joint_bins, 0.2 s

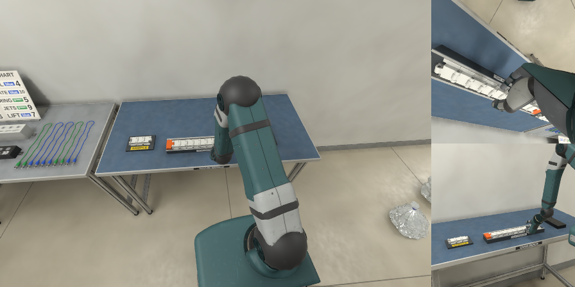R joints -8 48 125 -36 -155, 589 50 944, 97 -11 -22, -17 31 -93, 19, tips 15 24 125, 15 71 125, 6 44 74. Torso joints 768. Base. Camera 13 159 1712, 60 -12 -79, -19 -98 0

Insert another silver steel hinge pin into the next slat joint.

137 114 125 144 188 51 128 128 128 128 127 128 128 128 128 128 128 128 128
